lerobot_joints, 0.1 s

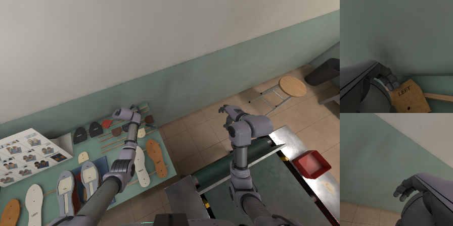R joints 1 16 134 13 -97 11, 430 -310 1057, 0 0 -100, 100 0 0, 71, tips 15 4 125, 24 89 125, 5 89 125, -11 40 66, -27 38 59. L joints 21 -2 58 -39 -65 76, 556 346 824, 0 1 -100, -46 -89 -1, 52, tips 15 -13 124, 23 -78 125, 5 -83 125, -12 -42 58, -28 -40 52. Torso joints 563. Base. Camera 218 -2 1652, 39 -2 -92, -4 -100 0
{"right_j1.pos": 1.0, "right_j2.pos": 15.8, "right_j3.pos": 134.1, "right_j4.pos": 12.9, "right_j5.pos": -96.8, "right_j6.pos": 11.2, "right_grip.pos": 73, "right_thumb_x.pos": 14.8, "right_thumb_y.pos": 3.9, "right_thumb_z.pos": 124.7, "right_index_x.pos": 24.4, "right_index_y.pos": 89.5, "right_index_z.pos": 125.5, "right_middle_x.pos": 5.0, "right_middle_y.pos": 89.4, "right_middle_z.pos": 125.1, "right_ring_x.pos": -11.3, "right_ring_y.pos": 40.2, "right_ring_z.pos": 65.9, "right_little_x.pos": -27.1, "right_little_y.pos": 37.6, "right_little_z.pos": 59.2, "left_j1.pos": 20.6, "left_j2.pos": -1.6, "left_j3.pos": 57.8, "left_j4.pos": -38.6, "left_j5.pos": -64.9, "left_j6.pos": 75.6, "left_grip.pos": 54, "left_thumb_x.pos": 15.1, "left_thumb_y.pos": -13.4, "left_thumb_z.pos": 124.4, "left_index_x.pos": 23.4, "left_index_y.pos": -78.5, "left_index_z.pos": 124.9, "left_middle_x.pos": 5.0, "left_middle_y.pos": -82.8, "left_middle_z.pos": 125.4, "left_ring_x.pos": -11.7, "left_ring_y.pos": -42.2, "left_ring_z.pos": 57.6, "left_little_x.pos": -27.7, "left_little_y.pos": -39.9, "left_little_z.pos": 52.0, "t1.pos": 562.7, "forward.pos": 0.0, "left.pos": 0.0, "turn_left.pos": 0.0}

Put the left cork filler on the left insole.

{"right_j1.pos": 1.0, "right_j2.pos": 15.8, "right_j3.pos": 134.1, "right_j4.pos": 12.9, "right_j5.pos": -96.8, "right_j6.pos": 11.2, "right_grip.pos": 73, "right_thumb_x.pos": 14.7, "right_thumb_y.pos": 3.4, "right_thumb_z.pos": 124.7, "right_index_x.pos": 24.6, "right_index_y.pos": 89.3, "right_index_z.pos": 125.5, "right_middle_x.pos": 5.0, "right_middle_y.pos": 89.6, "right_middle_z.pos": 125.2, "right_ring_x.pos": -11.4, "right_ring_y.pos": 40.0, "right_ring_z.pos": 65.8, "right_little_x.pos": -27.1, "right_little_y.pos": 37.8, "right_little_z.pos": 59.1, "left_j1.pos": 20.7, "left_j2.pos": -1.6, "left_j3.pos": 57.8, "left_j4.pos": -38.5, "left_j5.pos": -64.9, "left_j6.pos": 75.6, "left_grip.pos": 39, "left_thumb_x.pos": 16.1, "left_thumb_y.pos": -28.4, "left_thumb_z.pos": 122.4, "left_index_x.pos": 22.4, "left_index_y.pos": -71.5, "left_index_z.pos": 124.0, "left_middle_x.pos": 5.0, "left_middle_y.pos": -73.8, "left_middle_z.pos": 123.4, "left_ring_x.pos": -11.7, "left_ring_y.pos": -43.2, "left_ring_z.pos": 55.7, "left_little_x.pos": -27.5, "left_little_y.pos": -40.0, "left_little_z.pos": 51.8, "t1.pos": 562.7, "forward.pos": -0.1, "left.pos": 0.1, "turn_left.pos": 0.0}
